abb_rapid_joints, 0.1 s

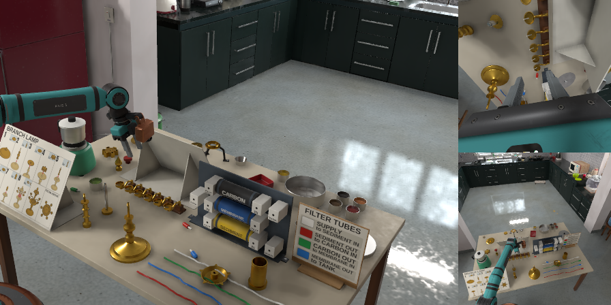R joints 4 -3 95 -7 73 65, 682 -66 282, 25 -13 -96, 90 39 18, 46. Base. Camera -71 -1615 1173, 54 70 -46, 81 -59 5
MoveAbsJ [3.8,-3.0,95.3,-6.7,72.6,65.0], vmax, fine, tool0;
g_MoveTo 46.4;
Set_base [0.0,0.0,0.0];

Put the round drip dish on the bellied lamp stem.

MoveAbsJ [-2.3,-0.8,91.9,-8.3,69.8,60.8], vmax, fine, tool0;
Set_base [0.0,0.1,0.0];
